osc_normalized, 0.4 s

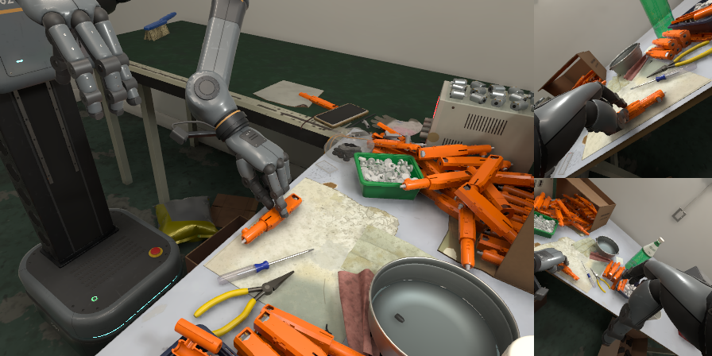R 559 -175 1036, 0 0 -100, 100 0 0, 96, tips 17 -13 122, 29 106 124, 6 107 125, -18 107 121. L 665 38 778, 25 -1 -97, -97 -1 -25, 0, tips 26 -59 114, 27 -87 128, 6 -44 75, -13 -40 67. Camera 956 -388 1192, -46 67 -57, 82 58 2

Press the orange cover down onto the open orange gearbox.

[0.000, 0.000, 0.000, 0.000, 0.000, 0.000, -1.00, 0.000, 0.000, 0.000, 0.000, 0.000, 0.000, 0.000, 0.000, 0.000, 0.000, 0.000, 0.000, -0.001, -0.001, 0.079, 0.000, 0.000, 0.000, 1.00, 0.001, 0.007, 0.001, 0.000, 0.000, 0.000, 0.000, 0.000, 0.000, 0.000, 0.000, 0.000]
